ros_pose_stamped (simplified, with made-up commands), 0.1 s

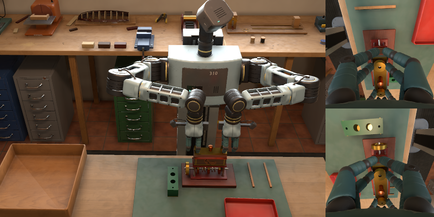R 412 -56 1036, -1 0 -100, -100 4 1, 3, tips 19 -12 128, 19 7 127, -19 18 131, -19 -18 131. L 413 84 1036, 1 0 -100, 100 -4 1, 4, tips 19 12 129, 19 -8 127, -19 -18 130, -19 18 131. Base. Camera 1526 -147 2026, -81 -2 -59, -2 100 0
right_pose: {position: {x: 0.4124, y: -0.0560, z: 1.0356}, orientation: {x: 0.692, y: -0.722, z: -0.002, w: 0.001}}
right_gripper: {position: 0.0026}
right_thumb: {thumb_x: 0.0186, thumb_y: -0.0115, thumb_z: 0.1279}
right_index: {index_x: 0.0186, index_y: 0.0073, index_z: 0.1268}
right_middle: {middle_x: -0.0186, middle_y: 0.0181, middle_z: 0.1307}
right_ring: {ring_x: -0.0186, ring_y: -0.0175, ring_z: 0.1307}
left_pose: {position: {x: 0.4130, y: 0.0841, z: 1.0365}, orientation: {x: 0.721, y: 0.692, z: 0.001, w: 0.003}}
left_gripper: {position: 0.0041}
left_thumb: {thumb_x: 0.0186, thumb_y: 0.0124, thumb_z: 0.1287}
left_index: {index_x: 0.0186, index_y: -0.0079, index_z: 0.1271}
left_middle: {middle_x: -0.0186, middle_y: -0.0183, middle_z: 0.1302}
left_ring: {ring_x: -0.0186, ring_y: 0.0184, ring_z: 0.1306}
base: {forward: 0.0000, left: 0.0000, turn_left: 0.000}

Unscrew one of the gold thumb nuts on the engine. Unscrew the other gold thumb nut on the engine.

right_pose: {position: {x: 0.4235, y: -0.0525, z: 1.0361}, orientation: {x: 0.883, y: -0.469, z: 0.001, w: -0.001}}
right_gripper: {position: 0.0000}
right_thumb: {thumb_x: 0.0186, thumb_y: 0.0215, thumb_z: 0.1019}
right_index: {index_x: 0.0186, index_y: -0.0347, index_z: 0.0808}
right_middle: {middle_x: -0.0186, middle_y: -0.0339, middle_z: 0.0787}
right_ring: {ring_x: -0.0186, ring_y: 0.0345, ring_z: 0.0787}
left_pose: {position: {x: 0.4021, y: 0.0810, z: 1.0360}, orientation: {x: 0.472, y: 0.882, z: -0.002, w: -0.001}}
left_gripper: {position: 0.0000}
left_thumb: {thumb_x: 0.0186, thumb_y: -0.0016, thumb_z: 0.1207}
left_index: {index_x: 0.0186, index_y: 0.0121, index_z: 0.1151}
left_middle: {middle_x: -0.0186, middle_y: 0.0137, middle_z: 0.1132}
left_ring: {ring_x: -0.0186, ring_y: -0.0147, ring_z: 0.1126}
base: {forward: -0.0001, left: -0.0003, turn_left: 0.000}
